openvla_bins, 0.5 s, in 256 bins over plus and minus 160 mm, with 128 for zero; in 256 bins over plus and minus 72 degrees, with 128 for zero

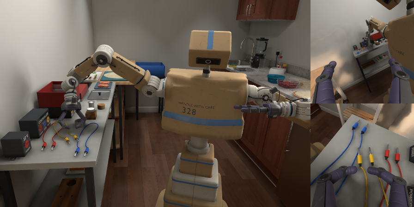R -397 124 1061, 18 94 -28, -88 2 -48, 22, tips 0 -19 130, 0 19 131. L 346 20 892, -98 -1 17, 17 -6 98, 126, tips 0 75 146, 0 -74 147. Base. Camera 525, 3 -94 -34

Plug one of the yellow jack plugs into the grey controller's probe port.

132 135 125 128 127 128 44 128 128 128 128 128 128 128 128 128 128 128 128 255 128 128 128 128 128 128 128 128 128
